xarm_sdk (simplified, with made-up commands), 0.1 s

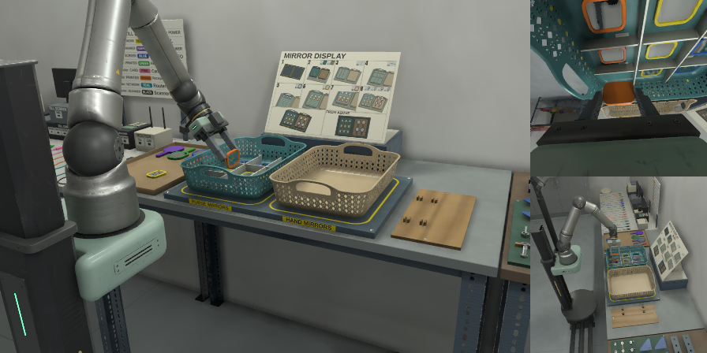R 465 -40 108, -1 -64 -77, 100 -1 0, 59. Base. Camera -582 -751 479, 82 47 -33, 48 -87 -4
arm.set_servo_cartesian([465.2, -39.7, 108.2, -179.9, 39.9, 89.5])
arm.set_gripper_position(459)
base.move(0.0, 0.0, 0.0)

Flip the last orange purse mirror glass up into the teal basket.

arm.set_servo_cartesian([461.0, -90.8, 94.5, -180.3, 51.5, 89.7])
arm.set_gripper_position(441)
